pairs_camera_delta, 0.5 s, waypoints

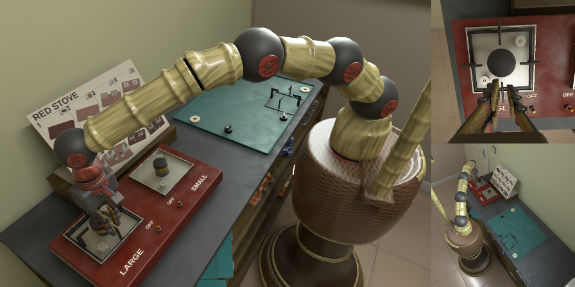R -278 215 771, 2 74 67, 53 -58 62, 15. Base. Camera 816, -2 -74 -67

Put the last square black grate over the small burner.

position x=+8 y=-31 z=-17 rotation rx=+0.1 ry=+0.0 rz=+0.0 grip=+3 | base forward=+0 left=+0 turn_left=+0.0
